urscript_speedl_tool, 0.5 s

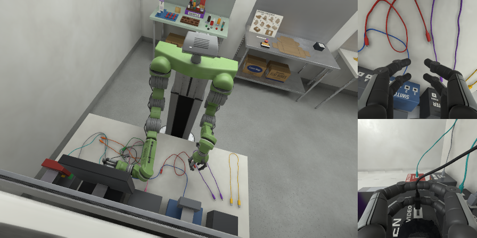R -310 942 317, -99 1 15, 1 100 -1, 0, tips 18 -5 128, 18 5 129, -18 11 130, -18 -11 130. L 245 991 349, -5 98 -20, 99 7 10, 27, tips 19 21 146, 18 -21 146, -18 -21 147, -18 21 147. Base. Camera 1124, 11 81 58, 99 -14 0

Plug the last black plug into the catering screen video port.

speedl(in_tool([-0.032, -0.002, 0.001, 0.02, -0.03, 0.00]), a=5) # right
rq_move(255) # right
set_thumb([0.000, 0.000, 0.000]) # right
set_index([0.000, 0.000, 0.000]) # right
set_middle([0.000, 0.000, 0.000]) # right
set_ring([0.000, 0.000, 0.000]) # right
speedl(in_tool([0.000, 0.000, 0.000, 0.00, 0.00, 0.00]), a=5) # left
rq_move(201) # left
set_thumb([0.000, 0.000, 0.000]) # left
set_index([0.000, 0.000, 0.000]) # left
set_middle([0.000, 0.000, 0.000]) # left
set_ring([0.000, 0.000, 0.000]) # left
set_base([0.000, 0.000, 0.000])
